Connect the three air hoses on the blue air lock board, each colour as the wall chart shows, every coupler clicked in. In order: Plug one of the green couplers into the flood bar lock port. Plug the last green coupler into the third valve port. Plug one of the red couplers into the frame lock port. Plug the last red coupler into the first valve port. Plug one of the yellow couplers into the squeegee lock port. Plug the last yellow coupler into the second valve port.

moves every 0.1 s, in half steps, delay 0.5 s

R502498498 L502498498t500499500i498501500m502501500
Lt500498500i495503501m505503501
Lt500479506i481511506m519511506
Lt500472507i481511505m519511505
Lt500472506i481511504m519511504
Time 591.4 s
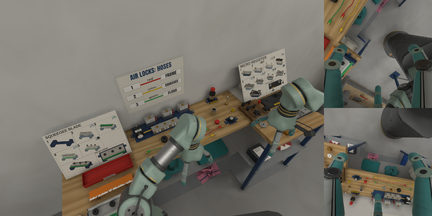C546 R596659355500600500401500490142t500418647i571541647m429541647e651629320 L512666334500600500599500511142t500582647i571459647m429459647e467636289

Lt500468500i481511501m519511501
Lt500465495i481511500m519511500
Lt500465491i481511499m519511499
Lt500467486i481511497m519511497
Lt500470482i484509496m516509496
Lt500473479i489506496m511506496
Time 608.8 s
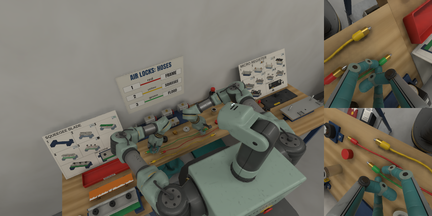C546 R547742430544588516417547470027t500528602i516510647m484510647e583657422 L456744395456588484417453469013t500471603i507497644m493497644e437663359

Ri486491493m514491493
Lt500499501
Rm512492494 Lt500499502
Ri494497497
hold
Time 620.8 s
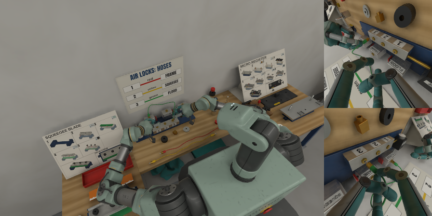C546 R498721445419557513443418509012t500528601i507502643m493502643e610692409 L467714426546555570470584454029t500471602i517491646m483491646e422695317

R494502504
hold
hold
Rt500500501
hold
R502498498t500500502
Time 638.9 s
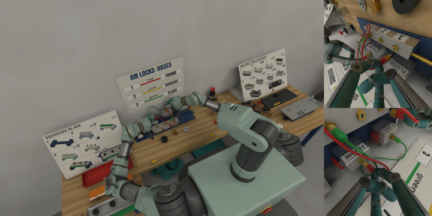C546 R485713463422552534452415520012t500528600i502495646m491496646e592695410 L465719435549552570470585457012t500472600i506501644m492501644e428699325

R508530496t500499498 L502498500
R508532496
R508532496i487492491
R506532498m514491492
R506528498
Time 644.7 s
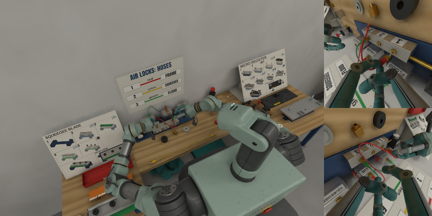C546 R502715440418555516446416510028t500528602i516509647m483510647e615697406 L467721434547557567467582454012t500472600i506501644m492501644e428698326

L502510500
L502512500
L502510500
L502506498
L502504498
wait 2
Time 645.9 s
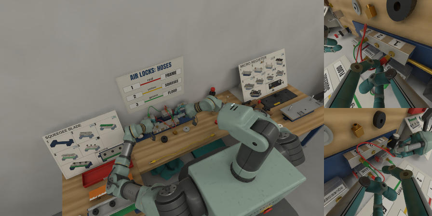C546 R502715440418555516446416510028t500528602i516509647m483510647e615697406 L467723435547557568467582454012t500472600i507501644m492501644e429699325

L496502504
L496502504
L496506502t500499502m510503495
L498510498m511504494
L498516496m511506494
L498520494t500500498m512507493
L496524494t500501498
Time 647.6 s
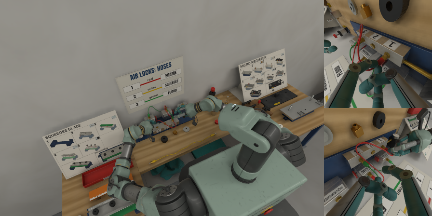C546 R502714440418554516446416510028t500528602i516509647m483510647e615697406 L465727435547556568467583455013t500472600i508496645m493497645e430701325

L506490504
L504488502i489505494m511507493
L504490502
L502492500
Lt500500502m511504494
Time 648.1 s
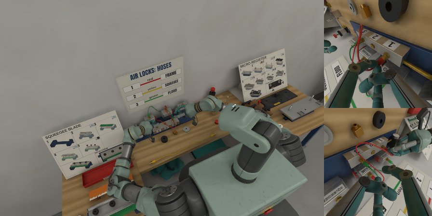C546 R502714440418555516446416510028t500528602i516509647m483510647e614697406 L465727435547556568467583455014t500472602i508496645m493496645e430701325

L502494498m511504494
L502494498500500500500i488502494m512505493
Li488503494m512505493
Lt500500498i505497501m494496502
Li507495500m493495500
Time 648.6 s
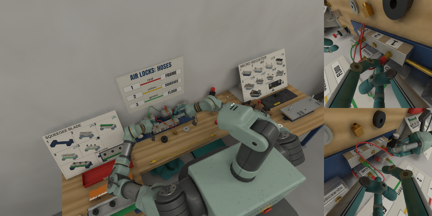C546 R502715440418555516446416510028t500528602i516509647m483510647e615697406 L466725436547557567467582454012t500472600i508502644m494502644e429700326

Li507494500m493493500
Li507493500m492492501
Lt500500501i506492503m493492503
Li503494502m496494502
Lt500500501i501496502m499496501
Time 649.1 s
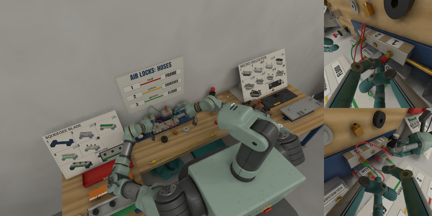C546 R502714440418555516446416510028t500528602i516509647m483510647e615697406 L466725436547557567467582453013t500472601i508503644m493504644e429699326

Lt500500502i499498501
hold
hold
Lm500499500
hold
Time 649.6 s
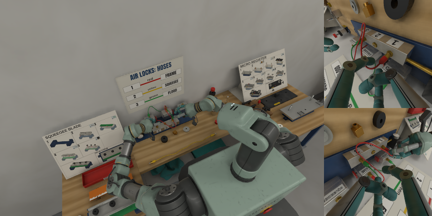C546 R502715440418555516446416510028t500528602i516509647m483510647e615697406 L466725436547557567467582453027t500472601i517493646m483493646e429699326

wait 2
R514484495500498494500 L493484488496502506500
R530470490501496486500 L487468475491504513500
R549456485504490470500 L480452457483510523500
R563458477506486458500 L481452441476512531500
R569476472505482448500 L488464431468516538500
R570500466505480442500 L498484424464518544500
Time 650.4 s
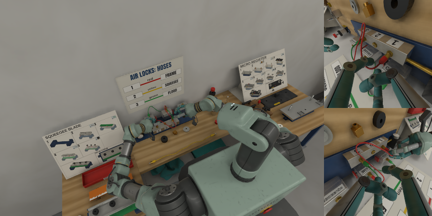C546 R502715440418555516446416510028t500528602i516509647m483510647e615697406 L466725436547557567467582453028t500472603i517491647m483490646e429699326

R566518464505480440500 L508500423460520546500
R566526462507480438500 L510508423461520548500
R564528463507480438500 L512510423461520548500
R564528463507480438500 L512512423461520548500
R562528461507480438500 L514512423461520548500
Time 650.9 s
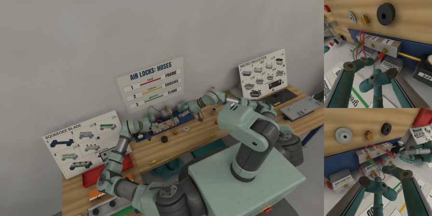C546 R512709437430571513429430504028t500528602i516509647m483510647e619683412 L462718427540572556451569447028t500472603i517491647m483490646e421688326

R562530461507480436500 L514514423461518548500
R562532461507480436500 L514514423463518548500
R562536461507480438500e435448517 L514518421463518548500
R562544461507480438500 L514528421463520548500
R562552461507480440500 L514538423461520548500
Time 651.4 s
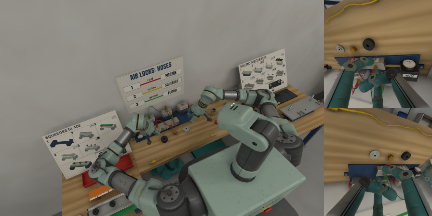C546 R527715430467594509406468489028t500528602i516509647m483510647e616668418 L463720410517595528425530441028t500472603i516491647m483490646e418673333

R558562465507482444500 L512550429464518544500
R550564469505484452500 L511556439470514536500e555500559
R537560476504488464500 L510556453479510527500e546506546
R525550483503492476500 L506548466485506519500e538504536
R515532489501496486500 L505528480
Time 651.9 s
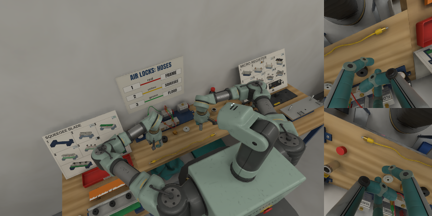C546 R541723422511599512404514474028t500528602i516509647m483510647e605657422 L465725392483599501414486450028t500472603i516491647m483490646e423661345

R508514494 L501512490496502504500
hold
hold
hold
hold
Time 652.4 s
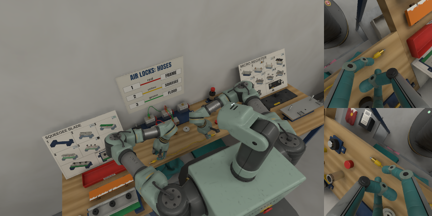C546 R552736416541589519418545465028t500528602i516509647m483510647e592658422 L466736380458589484418455465028t500472603i516491647m483490646e433660356

hold
R500500498
hold
hold
R500498498
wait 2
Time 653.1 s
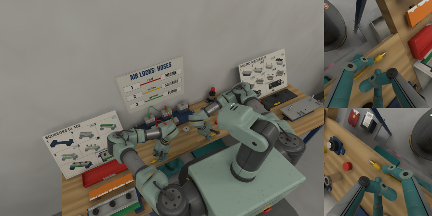C546 R553738416543588519419547464028t500528602i516509647m483510647e590659422 L466738379456588483418453467028t500472603i516491647m483490646e435661357

R504506502 L498508496
R510516503 L496516496
R512522503 L494524494
R510522501 L496522496
R504516500 L498518496
R502510500 L500512498
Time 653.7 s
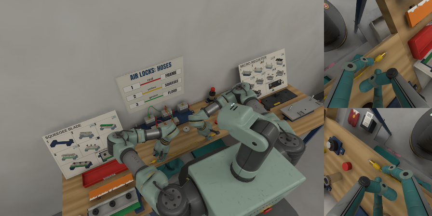C546 R553738416543588519419547464028t500528602i516509647m483510647e590660422 L466738379456588483418453467028t500472603i516491647m483490646e435661357

L500506498
R502504498 Lm500500501
Ri500502500m500502500 Li501497501
Ri500503501m500503501 Li501496502m500498502
R502502500i501505501m500504501 Li501494502m499496502
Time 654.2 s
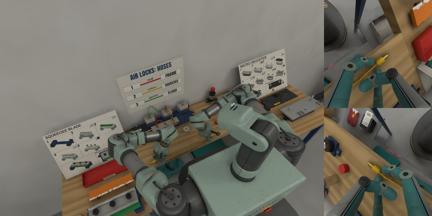C546 R555743416543588519419547464028t500528602i516509647m483509646e591662422 L465743378456588483418453467028t500472603i516491647m483490646e434664357

Ri491498500m509498500 Li501493502m499495502
Ri486494495m514494495 Li502492502m498494502
Ri488494495m512495495
Ri492496496m508496496
Ri494498497
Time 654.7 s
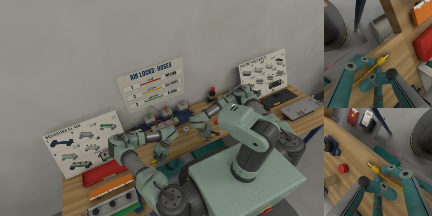C546 R555743416543588519419547464027t500528602i516508646m483508646e591663422 L465743378456588483418453467026t500472603i516492646m484492647e434664356

hold
Rt500500498
hold
hold
hold
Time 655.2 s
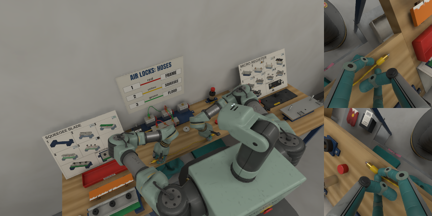C546 R555743417543588519419547464014t500528602i508504644m492504644e591663422 L465743379456588483418453467027t500472603i517491647m484491647e434664356

hold
Rt500500501
Rt500500502
hold
Li492504501m508505500
Li486508494m515509493
Rt500500498 Lm513508493
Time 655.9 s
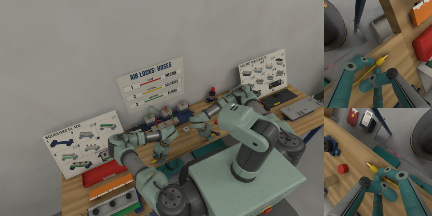C546 R555743417543588519419547464014t500528600i508504644m493504644e591663422 L465742378456588483418453467027t500472603i517491647m484491647e434664356

Li491505494m508505494
Li493503496m508504495
Li491503496m509504495
Lt500500499i490504495m511505494
Rt500500501 Lt500500497i489504494m511505493
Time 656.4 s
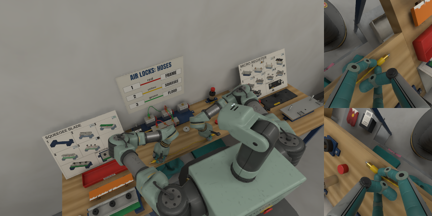C546 R555743417543588519419547464014t500528602i508504644m493504644e591663422 L465743378456588483418453467017t500472603i510494646m491495646e434664356

Rt500500502 Lt500500498i489504494m512505493
Li488504494
Li488504493
Ri492498496 Lt500500501m512504493
Rt500500498i491497495 Li488504493m513504492
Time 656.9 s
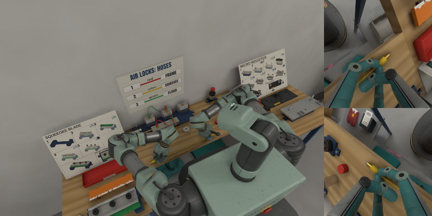C546 R555743417543588519419547464014t500528600i508504644m493504644e591663422 L465743378456588483418453467012t500472602i507500643m494500643e434664356

Ri490496495
R500496500500502502500i489496494 L500496500500498500500
R495482510500504508500i489495495 L503482510506496494500
R489466523501508518500i488495494 L503466522511494487500
R480446537499512528500t500500501 L508446536519490479500
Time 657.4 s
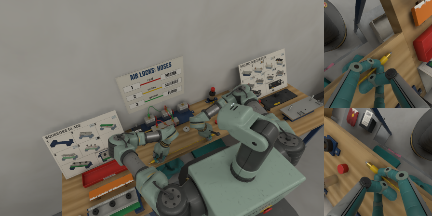C546 R555743417543588519419547464014t500528602i507504644m493504644e591663422 L465743379456588483418453467012t500472601i507502643m494503642e434664356

R474432547500516536500t500500502i488496494 L510434546525488473500
R469424554500516542500i488496494 L513424553528486468500
R469422558500518544500 L511422555528486468500
R469424556500518544500i488496493 L511424557528484468500
R469428556500518544500t500500498i488495493 L511432555528484468500
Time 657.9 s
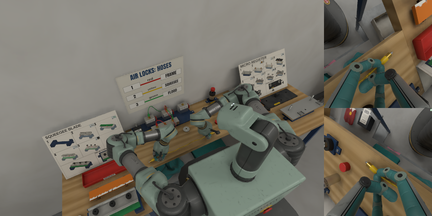C546 R553740419538591518416542467013t500528600i505502644m491502644e594662422 L466740381461591485417458463012t500472601i507504642m494504642e433663355

R469438556500518542500 L511442555528484468500
R469448554500518542500i488495493 L511454553528486468500
R469458552500518544500i488495493 L511464553528486466500
R471466552500518544500t500500501i487495493 L511472552528486466500
R471472552500518544500 L511478552530486466500
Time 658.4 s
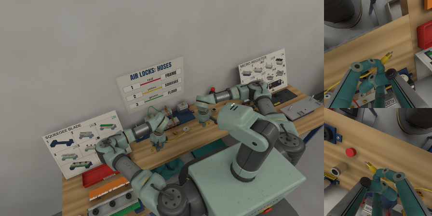C546 R546725431511598514403514478012t500528602i504501644m491501644e608657422 L469725393483598501416486448013t500472601i507504642m494504642e426659348

R471478552500518544500t500500502 L511484552530486468500
R471482552500518544500i488495493 L511488552530484468500
R471484550500518544500 L511492550528484468500
R471486550500518544500i488495492 L511494550528484468500
R471486550500518544500t500500498i488495492 L513496549530486468500
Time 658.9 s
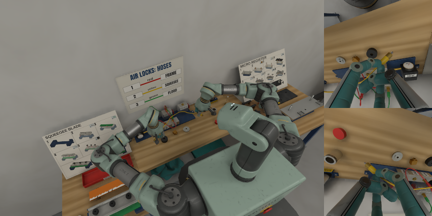C546 R538716443482597515402483492011t500528601i502500644m490501644e617660419 L472717406506598521422517440013t500472601i507504642m494504642e421664342

R471486550502518544500i487495493 L513496551530486468500
R471486550502518544500e499544486 L513496551530486468500
R469490550500518544500 L513498553530484466500
R467492554500518544500 L513502553528484466500e529564486
R465500558500518542500t500500501i488495492 L515510557528484468500e538566492
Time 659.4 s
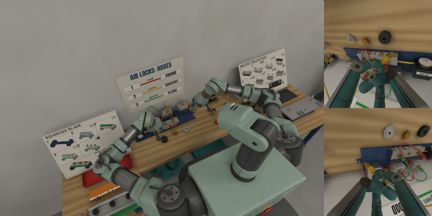C546 R530712454454587519412452504011t500528602i501499644m489500645e622669416 L474715418524587542437547438013t500472601i507504642m494504642e421675336

R463506560502518540500i487495492 L513516561528486470500e544564500
R467510556502516534500t500500502 L513522557525488475500
R470512546501512528500 L511522548519490481500
R481506527501508518500 L509514528511494489500
Rt500500498
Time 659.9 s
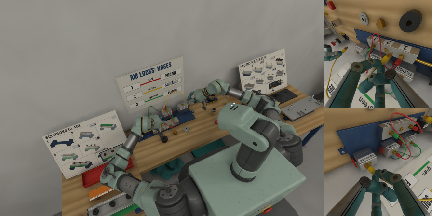C546 R523710466432568526433427515011t500528600i500499645m488500645e622679413 L478714431537568563458573445013t500472601i507504642m494504642e425689332

Ri487495492 L502498500
R500496496
hold
hold
Rt500500501i487494492
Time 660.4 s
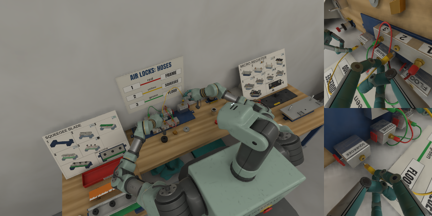C546 R516712477422552533452415520012t500528603i499499645m488500645e615689410 L480718442541553574474585454013t500472601i507504642m494505642e433700332

hold
R498494496t500500502
hold
Ri487495492
Rt500500498
hold
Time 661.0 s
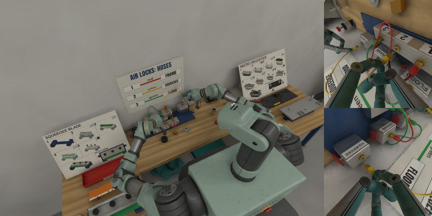C546 R516712477421552534452415520012t500528600i499499645m487500645e615689410 L480718442541552575474585454013t500472601i507504642m494505642e434700332

hold
R497496490498500496500i487494492
R493496482496500492500
R491498480495500490500t500500501
R493500482498500492500
Rt500500501
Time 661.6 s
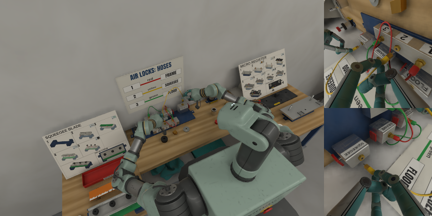C546 R516711477422552534452415520014t500528601i498499646m486500646e615689410 L480718442541553575474585454013t500472601i507504642m494505642e434700332

Rt500500501
R500498496500500498500
Rt500499498
R500498498
hold
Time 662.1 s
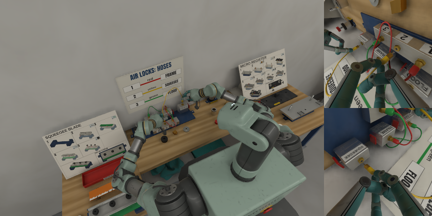C546 R515712475424556533448417522015t500528601i497498646m486500646e614688411 L480718442541553575474585454013t500472601i507504642m494505642e434700332

R502498498
R502500498
R502504498t500501501
R502506498t500501501
R502508496t500501502
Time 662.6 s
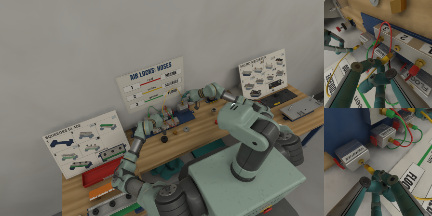C546 R515712474425557532447418522014t500528600i497498646m486500646e614687411 L480718442541553575474585454013t500472601i507504642m494505642e434700332

R502506496
R500504496t500500501
R500502496t500499498
hold
hold
Ri487494492
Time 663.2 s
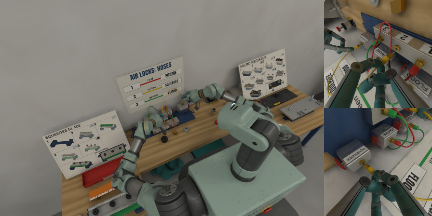C546 R515713474425557533447418522015t500528601i497498646m486500646e614688411 L480718442541553575474585454013t500472601i507504642m494505642e434700332

hold
R500500498t500500501
R502502500t500501502
R502504502i487494492
R502508502
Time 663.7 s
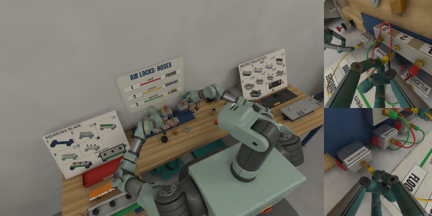C546 R515714474425557533447418522014t500528600i497499646m486501646e614688411 L480718442541552575474585454013t500472601i507504642m494505642e434700332

R502512498
R504518496t500499498
R506522496
R508526496
R508528496
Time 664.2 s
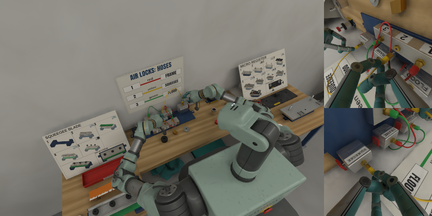C546 R515714474425557533447418522016t500528602i496500647m485501647e614688411 L480718442541552575474585454013t500472601i507504642m494505642e434700332

R508530496t500500501
R506532496
R506530496t500501501
R504530496t500501502
hold
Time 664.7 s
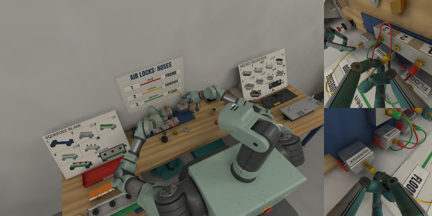C546 R516716474424556533448417521018t500528600i495504648m484506648e614690410 L480718441541552575474585454013t500472601i507504642m494505642e434700332

R502524496
R500516498t500499498
R498506498
R494498500
R494492500
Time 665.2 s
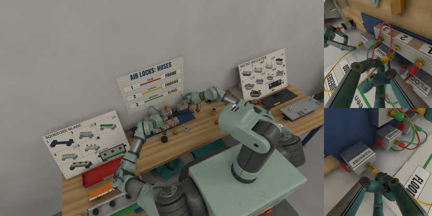C546 R516717474424555534449417520023t500529602i495509648m484511648e615691409 L480718441541552575474585455013t500472601i507504642m494505642e434700332

R494492498
R498494498t500500501
hold
R500498498t500501502
hold
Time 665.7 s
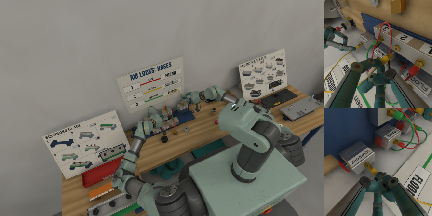C546 R516717474424556533448417521019t500528600i495505648m484507648e615690410 L480718442541552575474585454013t500472601i507504642m494505642e434700332

hold
Rt500499498
R502500496t500499498
R504502494
R506504492
